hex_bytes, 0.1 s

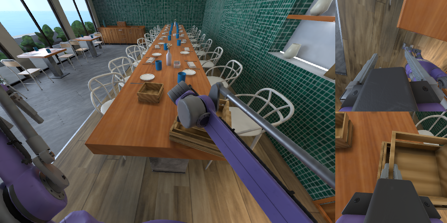R 105 391 475, 25 73 63, 93 -1 -36, 12. L -509 296 264, 0 100 0, 96 0 29, 80. Camera 566, 0 67 74, 100 0 0

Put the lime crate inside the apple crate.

7D47F583F800800800FFF800800800800800800000
